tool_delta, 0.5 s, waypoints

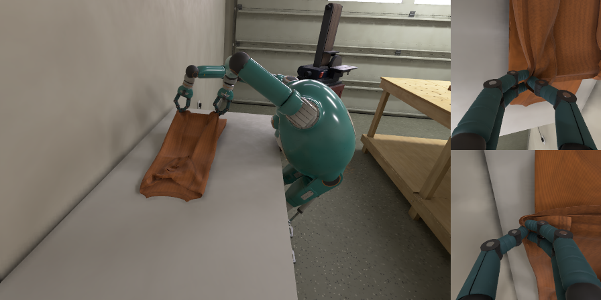R -252 494 1360, -35 94 5, 93 35 -14, 0, tips 0 -4 144, 12 6 145, -12 8 146. L -12 494 1330, -25 97 3, -96 -25 13, 0, tips 0 11 144, 12 -2 146, -12 -2 146. Base. Camera 622, 2 49 87, 100 -4 0

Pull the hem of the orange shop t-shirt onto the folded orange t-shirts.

R500500500500500500501t500525483i500482490m500478488 L500500500t500475486i500519489m500522488 B500449501
